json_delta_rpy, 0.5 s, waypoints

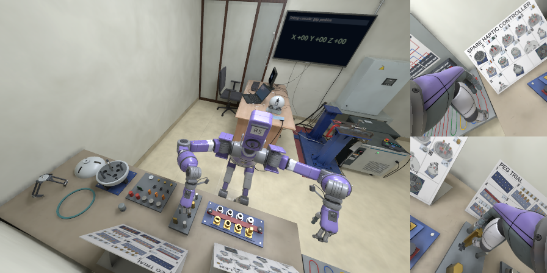R 595 -270 133, 0 0 -100, 100 0 0, 11, tips 16 36 123, 24 62 125, 6 61 125, -10 42 56. L 530 354 242, 0 0 -100, -100 0 0, 50, tips 15 -14 124, 24 -80 125, 6 -79 125, -10 -40 66. Base. Camera 961 -102 1000, -75 -21 -63, -31 95 6

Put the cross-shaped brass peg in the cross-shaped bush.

{"right": {"position": {"x": -2.3, "y": 19.0, "z": 32.7}, "rotation": {"roll": -0.1, "pitch": 0.0, "yaw": 0.0}, "grip": 0.00, "thumb": {"thumb_x": 1.1, "thumb_y": 16.3, "thumb_z": -5.9}, "index": {"index_x": -1.9, "index_y": -9.5, "index_z": -3.0}, "middle": {"middle_x": 0.0, "middle_y": -8.4, "middle_z": -3.0}, "ring": {"ring_x": 0.0, "ring_y": 1.1, "ring_z": -0.5}}, "left": {"position": {"x": -0.1, "y": 0.0, "z": 0.7}, "thumb": {"thumb_x": 0.1, "thumb_y": 0.1, "thumb_z": 0.0}, "middle": {"middle_x": 0.0, "middle_y": -0.7, "middle_z": -0.1}, "ring": {"ring_x": 0.0, "ring_y": 0.4, "ring_z": -0.3}}, "base": {"forward": 0.2, "left": 0.2, "turn_left": 0.0}}
